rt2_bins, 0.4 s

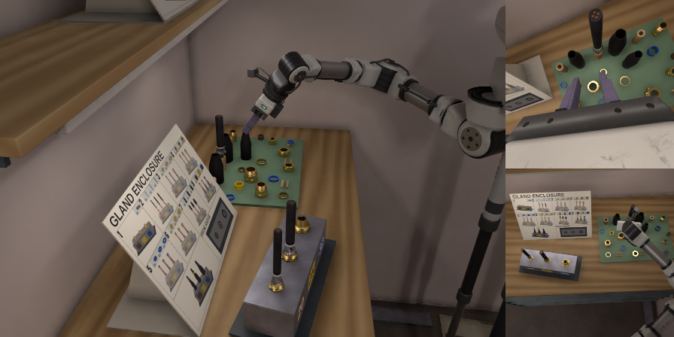R 867 -11 186, 57 -3 -82, -5 -100 0, 35. Base. Camera 563 1127 708, 22 -84 -49, -97 -24 -1

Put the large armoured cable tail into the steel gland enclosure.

0 168 107 122 129 129 123 173 128 128 128
